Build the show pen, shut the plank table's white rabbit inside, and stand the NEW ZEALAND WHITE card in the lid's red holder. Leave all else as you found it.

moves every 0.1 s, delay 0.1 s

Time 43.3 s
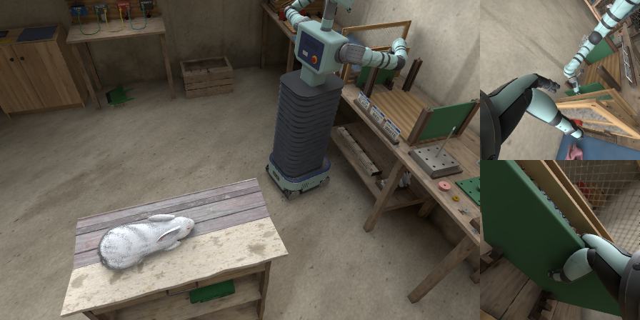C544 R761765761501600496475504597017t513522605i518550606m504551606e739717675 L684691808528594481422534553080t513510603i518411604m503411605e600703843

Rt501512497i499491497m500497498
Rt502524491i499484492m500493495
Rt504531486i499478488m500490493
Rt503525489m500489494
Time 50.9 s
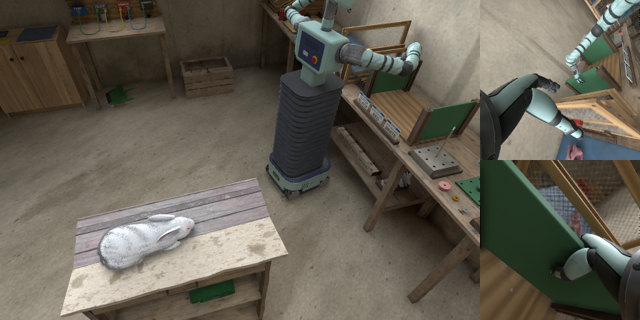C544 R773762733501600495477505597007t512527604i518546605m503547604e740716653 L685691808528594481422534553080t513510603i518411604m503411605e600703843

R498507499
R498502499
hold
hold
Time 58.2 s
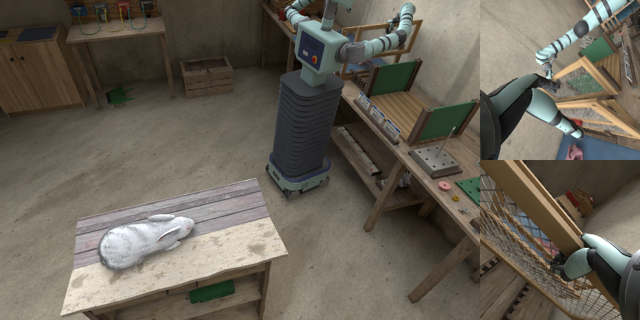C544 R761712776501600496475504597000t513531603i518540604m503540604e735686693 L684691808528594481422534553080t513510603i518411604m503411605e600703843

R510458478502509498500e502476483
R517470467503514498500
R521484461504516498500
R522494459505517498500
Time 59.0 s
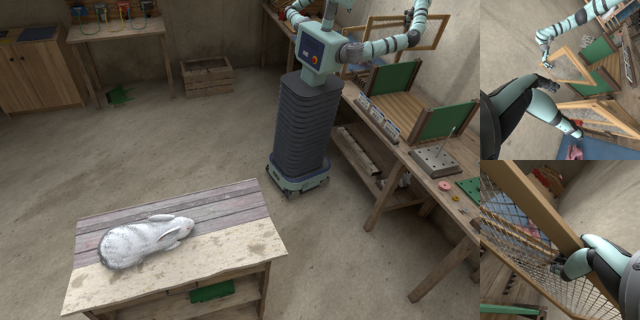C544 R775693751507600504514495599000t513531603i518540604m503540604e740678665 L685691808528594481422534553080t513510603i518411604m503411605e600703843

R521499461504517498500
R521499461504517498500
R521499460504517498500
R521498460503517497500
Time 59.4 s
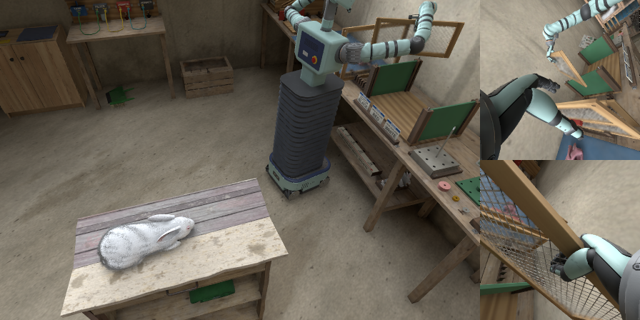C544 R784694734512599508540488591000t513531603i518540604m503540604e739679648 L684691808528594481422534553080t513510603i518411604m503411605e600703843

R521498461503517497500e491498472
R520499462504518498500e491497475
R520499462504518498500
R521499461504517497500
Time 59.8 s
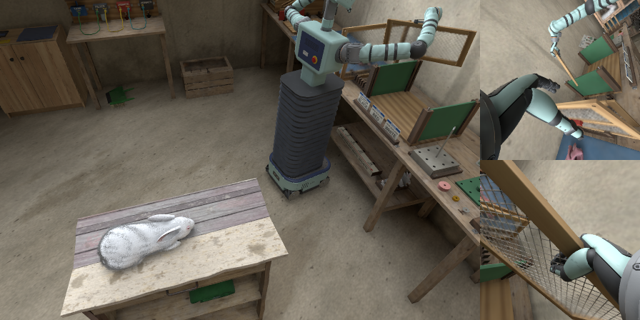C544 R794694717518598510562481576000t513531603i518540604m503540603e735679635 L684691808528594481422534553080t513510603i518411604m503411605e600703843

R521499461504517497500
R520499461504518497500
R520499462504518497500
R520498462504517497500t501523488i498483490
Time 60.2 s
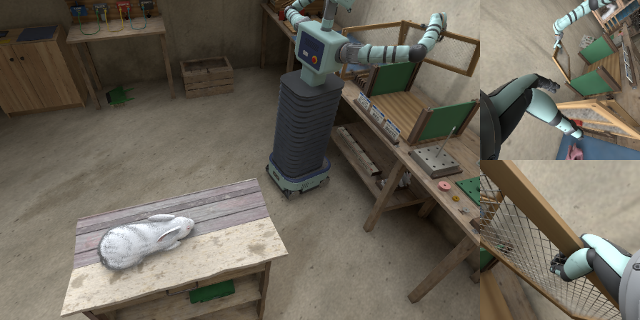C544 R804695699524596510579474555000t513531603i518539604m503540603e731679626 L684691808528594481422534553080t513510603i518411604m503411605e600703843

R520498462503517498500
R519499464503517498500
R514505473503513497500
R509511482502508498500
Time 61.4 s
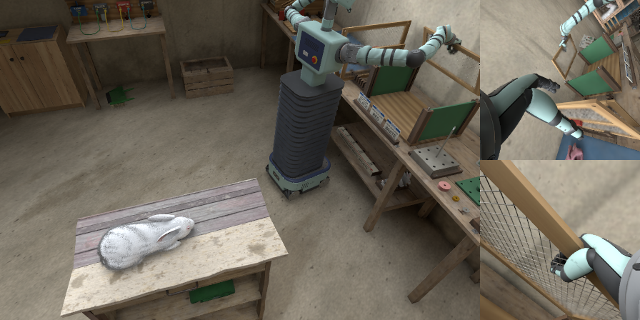C544 R816702678532594508591467524000t512531603i517539604m503540603e727682619 L684691808528594481422534553080t513510603i518411604m503411605e600703843

R498497501
hold
hold
hold
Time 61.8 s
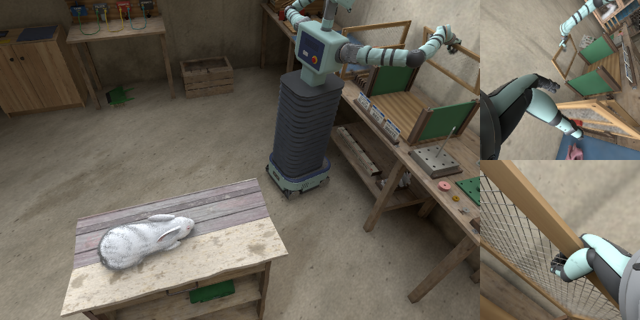C544 R816702678532594508591467524000t512531603i517539604m503540603e727682619 L685691808528594481422534553080t513510603i518411604m503411605e600703843

R498502498501501500500
R498506496503501500500
R498506496
R498504497
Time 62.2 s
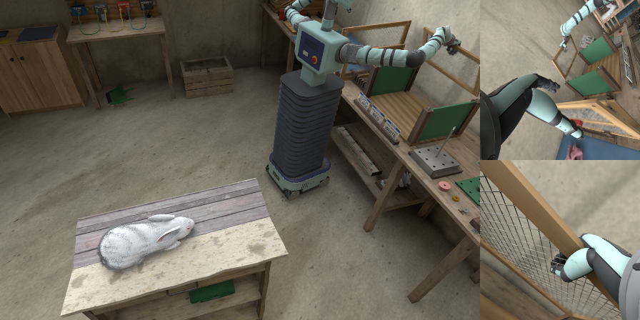C544 R816704678532594510592467523000t512531603i517539604m503540603e726683618 L684691808528594481422534553080t513510603i518411604m503411605e600703843

R498503499
R498503500
R498502499
R497500498
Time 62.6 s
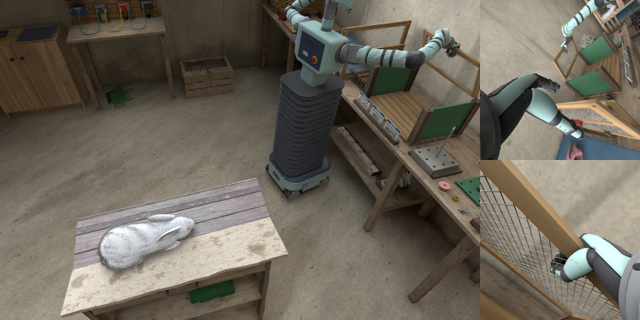C544 R816707677532594511592466522000t512531603i517539604m503540603e726683617 L685691808528594481422534553080t513510603i518411604m503411605e600703843

R497499497
R499499497500501499500
R499500499499501499500
R497501501
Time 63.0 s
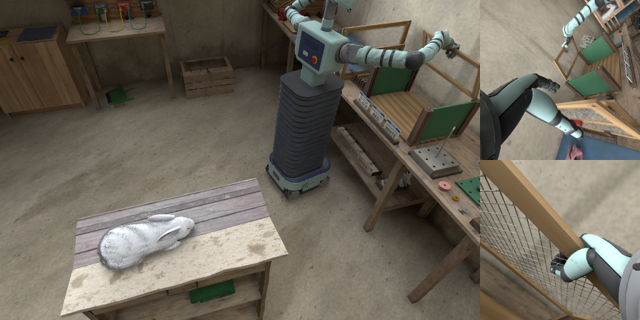C544 R816708676532594510592466522000t512531603i517539604m503540603e725684617 L684691808528594481422534553080t513510603i518411604m503411605e600703843

R494501501499499500500
R493500500499499501500
R504496502497500506500
R517493505496500513500
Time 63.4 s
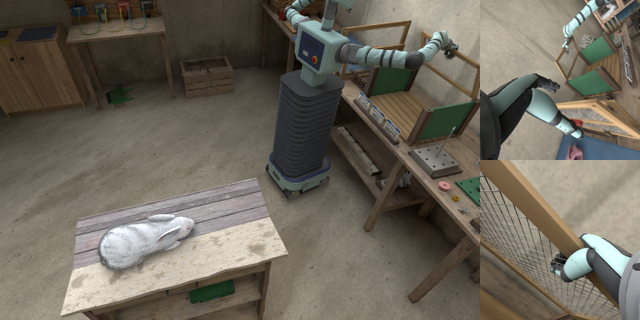C544 R814709677532594509591467523000t512531602i517540604m503541604e725684616 L685691808528594481422534553080t513510603i518411604m503411605e600703843

R524494508495500516500t501522490
R526496509495500517500
R525497508496500515500
R522497506496500513500
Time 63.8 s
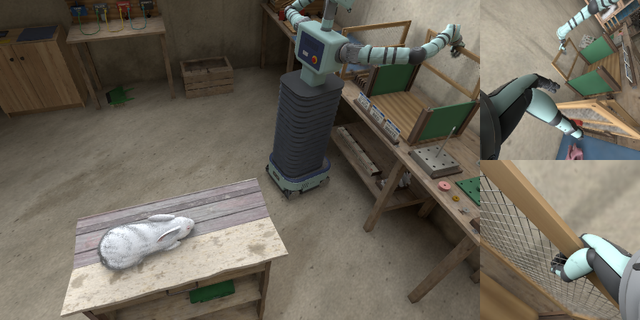C544 R824708679511599504596489524000t512531603i517540604m503540604e735684633 L685691808528594481422534553080t513510603i518411604m503411605e600703843

R513498504497500510500
hold
R498497501499500500500
hold
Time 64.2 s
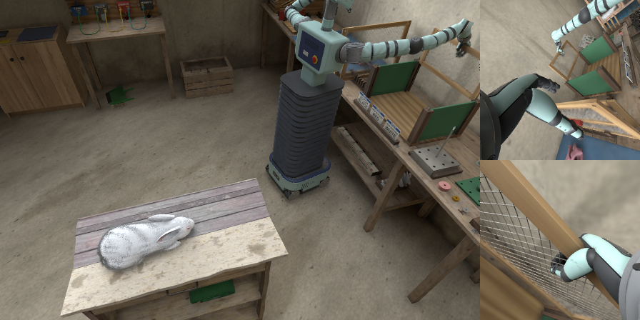C544 R830709681496600500597504525000t512530603i517539604m503540603e741681655 L685691808528594481422534553080t513510603i518411604m503411605e600703843

hold
R498513499500500499500
R497529499
R498539498e499520482
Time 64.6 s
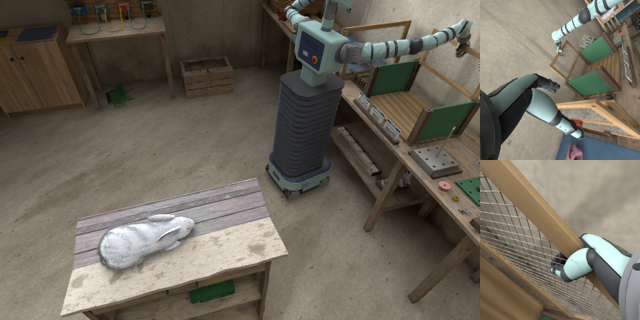C544 R830711681497600500597503525000t512530603i517539604m503540603e741683654 L684691808528594481422534553080t513510603i518411604m503411605e600703843

R498545499e500520488
R498548499e501522493
R498548499e500523496
R498548499
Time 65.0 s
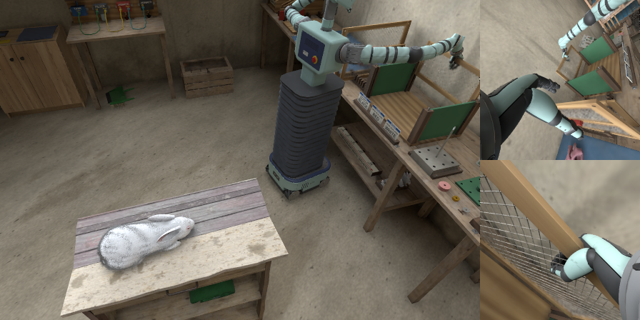C544 R830731681497600500597503525000t512530603i517539604m503540603e741692647 L685691808528594481422534553080t513510603i518411604m503411605e600703843

R498547499
R498546499
R498542499
R498530499t502524488i498484491
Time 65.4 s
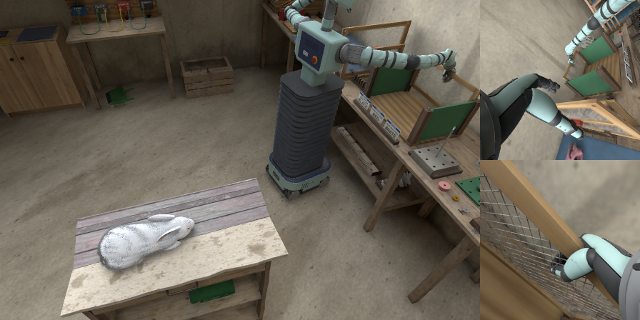C544 R830754681497600500597503525000t512531603i517539604m503540603e741703647 L685691808528594481422534553080t513510603i518411604m503411605e600703843

R498518500
R498511499
R497507500
R498502500
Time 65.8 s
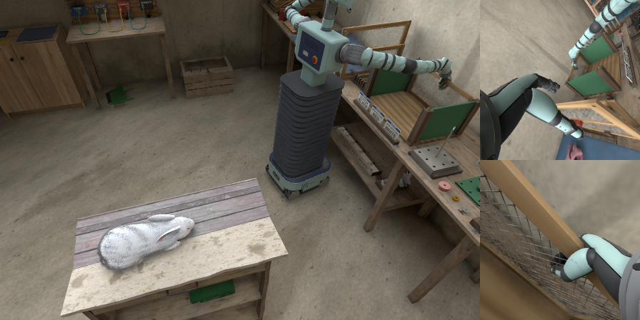C544 R830765681497600500597503525000t512531603i518539604m503540603e740709649 L685691808528594481422534553080t513510603i518411604m503411605e600703843

hold
hold
hold
Rt501517493i498488493m501494496
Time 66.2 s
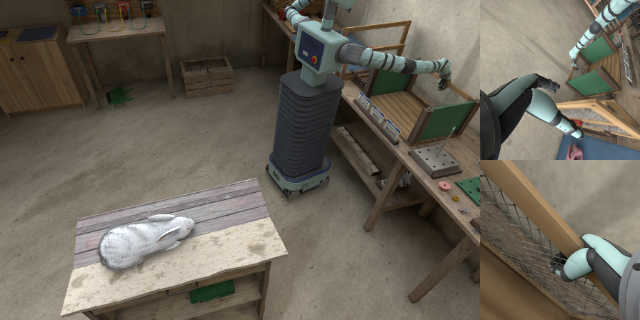C544 R830765681497600500597503525000t512531603i518539604m503540603e740709650 L684691808528594481422534553080t513510603i518411604m503411605e600703843

Rt500506498i499496498m500498499
R498499499t500499500i500501500m500501500
R498498499t500499500i500501500m499501500
R499497499t500498500i500501500m500502500
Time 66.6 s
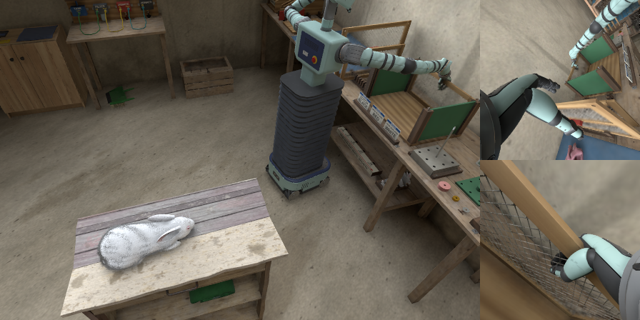C544 R830765681497600500597503525000t512529603i518541605m504541604e740709650 L684691808528594481422534553080t513510603i518411604m503411605e600703843

R499494499t500498500i500502500m500502500
R498480499t500495500i500509500m500507500
R498463499t500491501i500515500m500513501
R498453500t500493501i500512500
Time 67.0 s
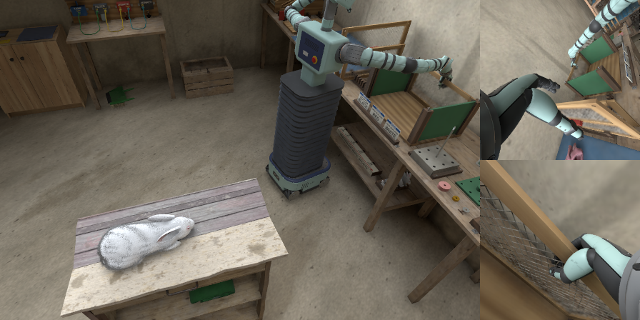C544 R830759681497600500597503525008t512526603i518546604m504546604e740707649 L684691808528594481422534553080t513510603i518411604m503411605e600703843

R498448500t500497501i500507501m500508501e501474497
R497447502501499500500t500501501e500473498
R494449506501498499500
R486461518502493497500
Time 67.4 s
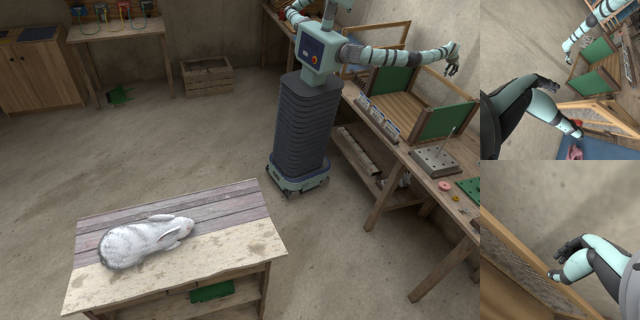C544 R829738682497600501597502526023t512521604i518556605m503556605e741696646 L684691808528594481422534553080t513510603i518411604m503411605e600703843

R477475529504487495500
R473487534505485494500
R471495537505484494500
R471499538505484494500
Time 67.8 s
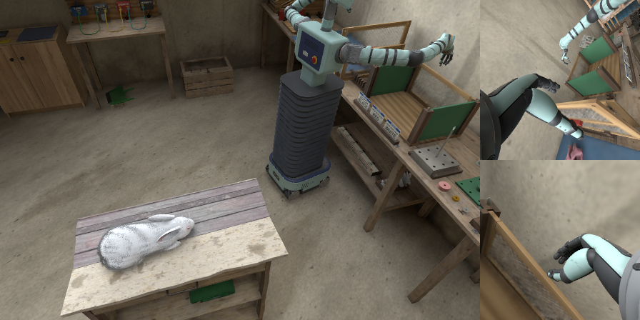C544 R820728695505600506590493543022t512522605i518556606m503556605e738692639 L684691808528594481422534553080t513510603i518411604m503411605e600703843

R471500538505483494500
R471500538506483494500
R471500538506483494500
R471500538505483495500e502505505
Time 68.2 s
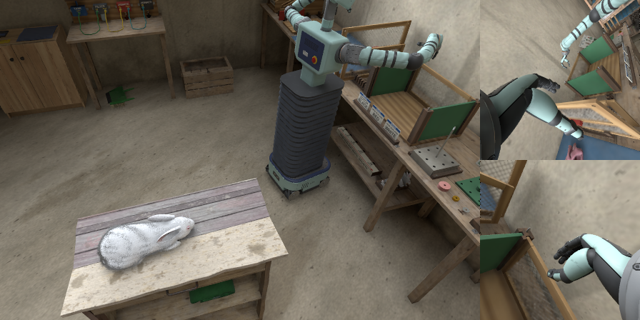C544 R808728712512598515575481563022t512522605i518556606m503556605e737695635 L684691808528594481422534553080t513510603i518411604m503411605e600703843

R470500539504483495500
R470500540503483495500
R470501541501483497500
R470500542499482498500
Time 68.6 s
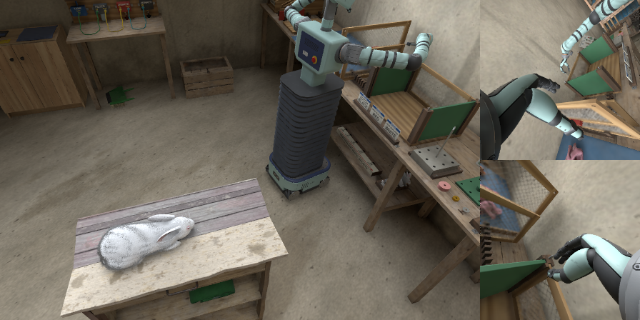C544 R796729730515596523555473579022t512522605i518556606m503556605e738697638 L684691808528594481422534553080t513510603i518411604m503411605e600703843

R470500541498482498500
R471501540496483499500
R472500540494484500500
R472500539492484501500
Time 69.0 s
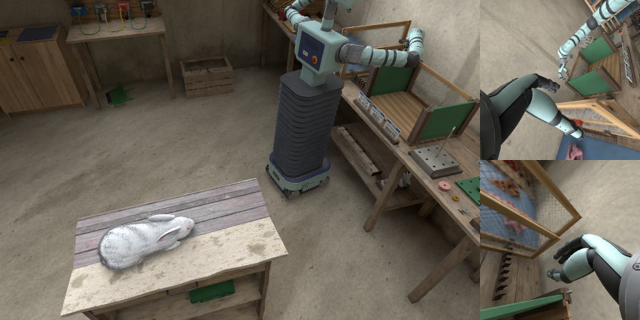C544 R784730749511597521532477592022t512522605i518556606m503556605e741700650 L684691808528594481422534553080t513510603i518411604m503411605e600703843

R472501538492484501500
R473501537492485501500
R474501537491485501500
R473501538491484501500
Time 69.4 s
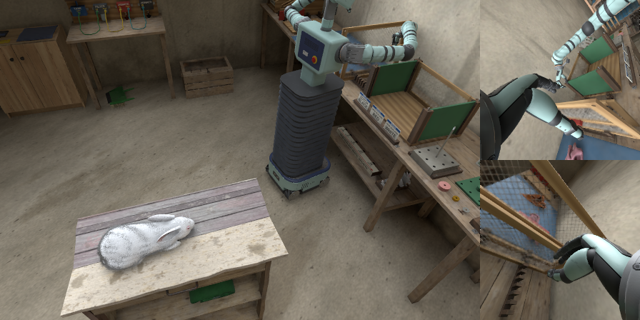C544 R772731767505599510509490599022t512522605i518556606m503556605e742699669 L684691808528594481422534553080t513510603i518411604m503411605e600703843

R473500538492485501500
R474500537492485501500
R474502535492485501500
R479507528494488500500
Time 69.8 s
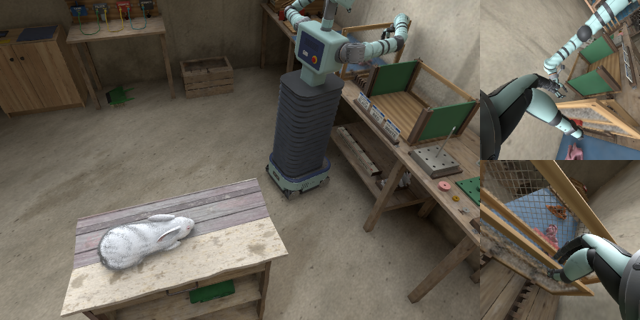C544 R761732784502600497484503599022t512522605i518556606m503556605e736696694 L684691808528594481422534553080t513510603i518411604m503411605e600703843

R486511518496493500500
R493508507498497500500
hold
hold
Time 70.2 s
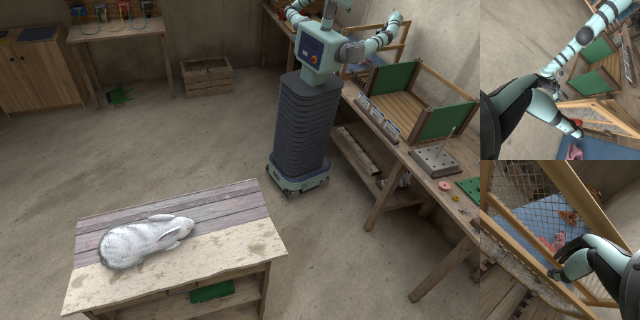C544 R756736791502600492475509596022t512522605i518556606m503556605e726695710 L684691809528594481422534553080t513510603i518411604m503411605e600702843

hold
hold
R498498499
R498504498
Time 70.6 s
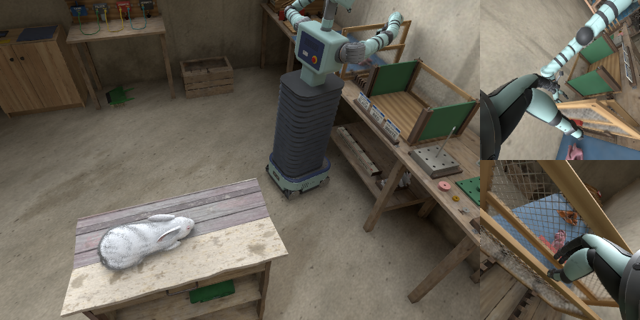C544 R756736791502600492475508596022t512522605i518556606m503556605e726695710 L684691808528594481422534553080t513510603i518411604m503411605e600702843

R499514497
R500521496501501499500
R499522496
R499521496501500500500
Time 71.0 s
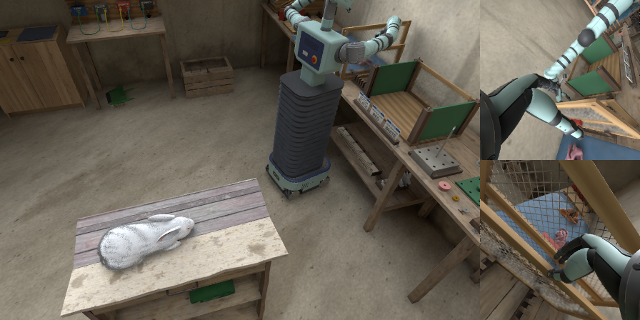C544 R756743791503600492476508597022t512522605i518556606m503556605e727699709 L684691808528594481422534553080t513510603i518411604m503411605e600703843

R500521495502500501500
R500522494503500501500
R500524494e501513494
R500526495501500500500e498512499
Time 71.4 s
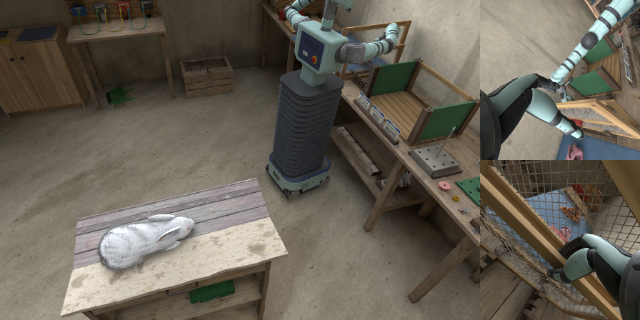C544 R756754789501600495476505597022t512522605i518556606m503556605e728706706 L684691808528594481422534553080t513510603i518411604m503411605e600703843

R500525497501500500500
R499521498
R498515499
R499508499
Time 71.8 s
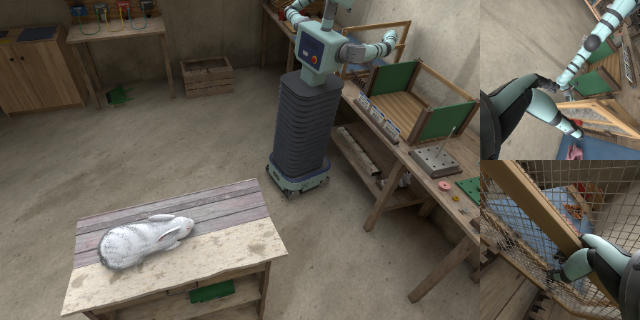C544 R756764789501600496476504597022t512522605i518556606m503556605e727711706 L684691808528594481422534553080t513510603i518411604m503411605e600703843

R499503498
Rt501500500
hold
hold
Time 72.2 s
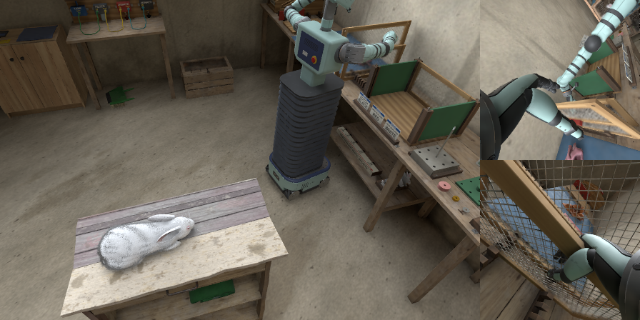C544 R756765789501600496476504597022t513522605i518556606m503556605e726712707 L684691808528594481422534553080t513510603i518411604m503411605e600703843

Rt500501500i500494500m500496500
hold
Ri500494500m500496500
Ri500494500m500495500
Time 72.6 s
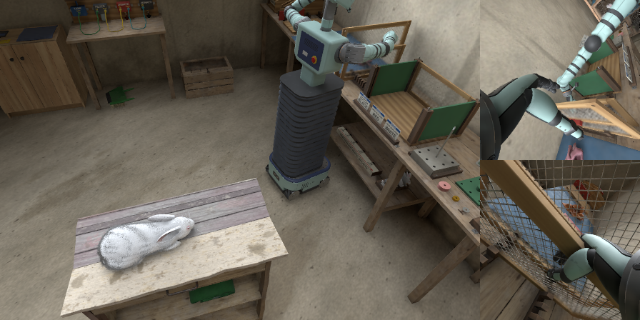C544 R756765789501600496476504597017t513523605i518551606m503553605e726712707 L684691808528594481422534553080t513510603i518411604m503411605e600703843

Ri500494500
Ri500493500m500495500
Ri500494499m500495500
Rm500495500
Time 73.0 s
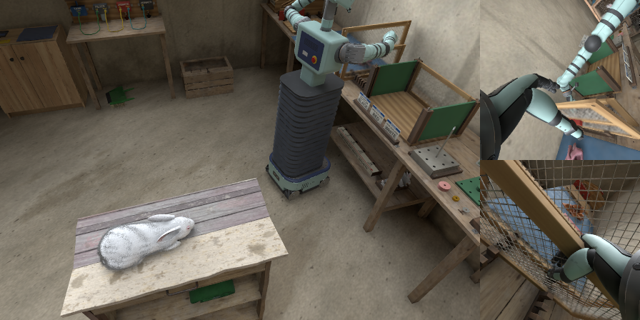C544 R756765789501600496476504597011t513523605i518545606m503548605e726712708 L684691808528594481422534553080t513510603i518411604m503411605e600703843

Rm500495500
Rt500508498i499495498m500499499
Rt502520494i498488495m500497497
Rt503529488i498481490m501493495
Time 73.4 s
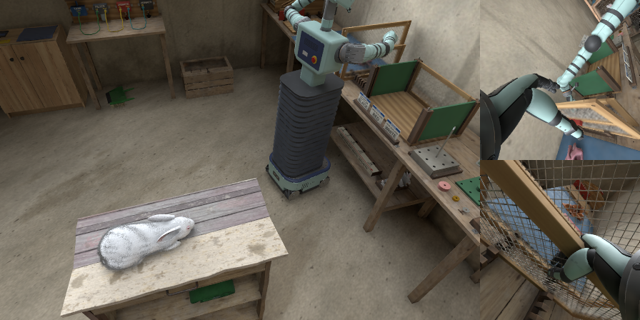C544 R756765789501600496476504597004t513527604i518542605m503544605e726712707 L684691808528594481422534553080t513510603i518411604m503411605e600703843

R500494497t503525488i498478488m501492495
R500477497i499477487m500492496
R499459498
R498447497
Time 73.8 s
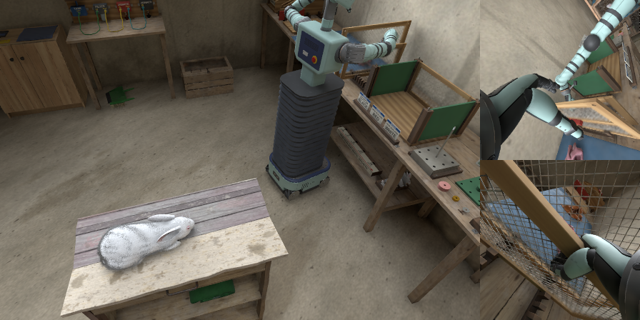C544 R756759789501600496476504597000t513532603i517541605m503542603e727710706 L685691809528594480422534553080t513510603i518411604m503411605e600703843

R498444496
R498444496e501470502
R497446496e500469502
R498447494e500470500
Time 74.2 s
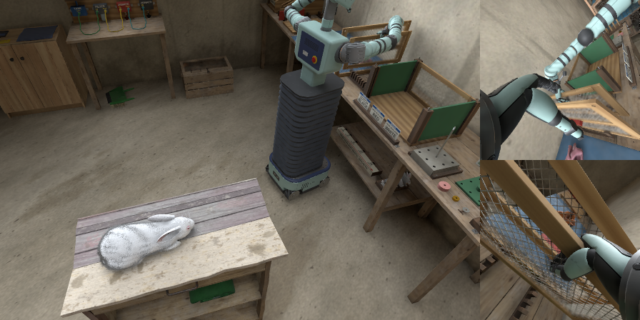C544 R756736789502600496476504597000t513531603i517540605m502540603e731699704 L684691808528594481422534553080t513510603i518411604m503411605e600702843

R498448492
R498447490
R497446489
R497447489
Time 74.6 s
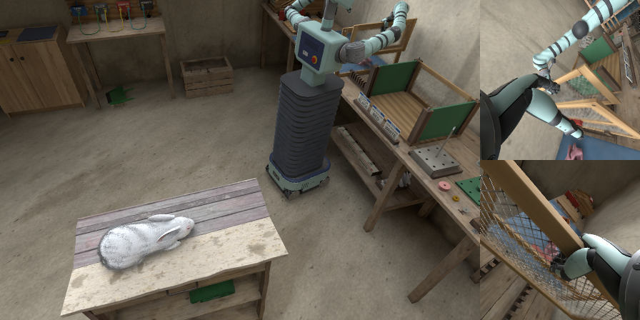C544 R756713786502600496476504597000t513531603i517540605m502540603e731687702 L684691808528594481422534553080t513510603i518411604m503411605e600703843

R497451490
R497457492
R497470494t502524488m502495497
R498486496
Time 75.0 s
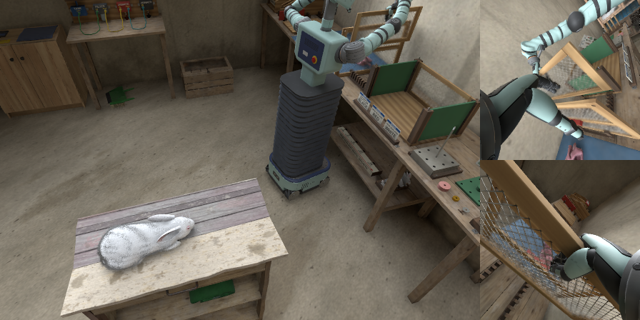C544 R755694783501600496476504597000t513531603i517540605m502540603e728675704 L684691808528594481422534553080t513510603i518411604m503411605e600703843

hold
hold
hold
hold
